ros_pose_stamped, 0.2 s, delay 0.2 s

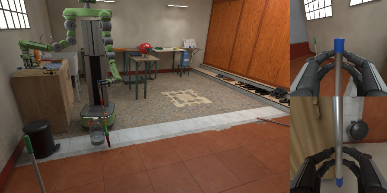R 335 -609 921, 1 -2 -100, 97 25 0, 15, tips 18 -15 146, 18 16 146, -18 16 146, -18 -15 146. L 496 164 785, 71 -71 -1, -71 -71 -1, 14, tips 18 15 146, 18 -15 147, -18 -15 146, -18 15 145. Base. Camera 2139 560 1347, -92 5 -39, 4 100 2
right_pose: {position: {x: 0.3350, y: -0.6085, z: 0.9208}, orientation: {x: 0.613, y: 0.790, z: -0.005, w: 0.007}}
right_gripper: {position: 0.0146}
right_thumb: {thumb_x: 0.0181, thumb_y: -0.0150, thumb_z: 0.1461}
right_index: {index_x: 0.0184, index_y: 0.0157, index_z: 0.1461}
right_middle: {middle_x: -0.0184, middle_y: 0.0156, middle_z: 0.1457}
right_ring: {ring_x: -0.0184, ring_y: -0.0152, ring_z: 0.1458}
left_pose: {position: {x: 0.4955, y: 0.1638, z: 0.7850}, orientation: {x: 0.654, y: -0.276, z: 0.652, w: 0.267}}
left_gripper: {position: 0.0145}
left_thumb: {thumb_x: 0.0181, thumb_y: 0.0154, thumb_z: 0.1461}
left_index: {index_x: 0.0184, index_y: -0.0150, index_z: 0.1467}
left_middle: {middle_x: -0.0184, middle_y: -0.0155, middle_z: 0.1457}
left_ring: {ring_x: -0.0184, ring_y: 0.0148, ring_z: 0.1452}
base: {forward: 0.0000, left: 0.0000, turn_left: 0.000}

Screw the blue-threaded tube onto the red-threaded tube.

right_pose: {position: {x: 0.3602, y: -0.4978, z: 0.9518}, orientation: {x: 0.619, y: 0.785, z: 0.005, w: -0.010}}
right_gripper: {position: 0.0003}
right_thumb: {thumb_x: 0.0181, thumb_y: 0.0113, thumb_z: 0.1318}
right_index: {index_x: 0.0184, index_y: -0.0210, index_z: 0.1244}
right_middle: {middle_x: -0.0184, middle_y: -0.0197, middle_z: 0.1251}
right_ring: {ring_x: -0.0184, ring_y: 0.0194, ring_z: 0.1253}
left_pose: {position: {x: 0.4953, y: 0.1639, z: 0.7859}, orientation: {x: 0.652, y: -0.273, z: 0.654, w: 0.269}}
left_gripper: {position: 0.0006}
left_thumb: {thumb_x: 0.0183, thumb_y: -0.0111, thumb_z: 0.1323}
left_index: {index_x: 0.0174, index_y: 0.0229, index_z: 0.1237}
left_middle: {middle_x: -0.0194, middle_y: 0.0205, middle_z: 0.1247}
left_ring: {ring_x: -0.0194, ring_y: -0.0183, ring_z: 0.1280}
base: {forward: 0.0000, left: -0.0002, turn_left: -0.001}
